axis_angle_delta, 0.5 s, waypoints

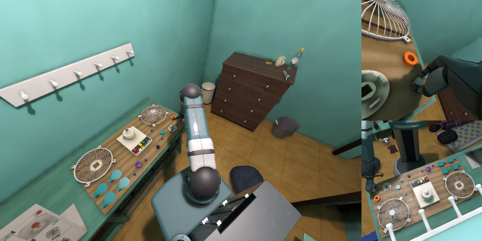R 613 -257 811, -1 -1 -100, 90 -43 0, 11, tips 15 28 124, 15 66 125, 6 44 72. Base. Camera 5 131 1666, 54 -35 -77, -54 -84 0

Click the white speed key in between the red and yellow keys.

position: 0.0 0.0 0.0; rotation: 0.46 -0.32 -0.83 1.2; gripper: 1.6; thumb: 0.0 -0.3 0.0; index: 0.0 0.2 0.0; middle: 0.0 -0.1 0.2
base: 0.0 0.0 0.0
